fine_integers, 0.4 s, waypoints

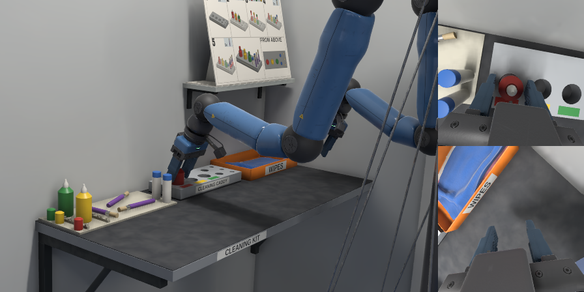R 428 -274 97, 42 0 -91, -52 -82 -24, 50. L 604 181 60, 42 1 -91, 3 -100 0, 50. Base. Camera -567 1476 517, 61 -77 -21, -78 -63 5
42786,-27365,9675,-28083,8909,-6196,4990,60373,18102,6039,-30599,-476,-6816,5046,0,0,0

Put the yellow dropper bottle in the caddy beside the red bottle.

42781,-27362,9676,-28083,8908,-6198,4990,59665,19226,11227,-30633,-486,-6714,5218,-21,43,3
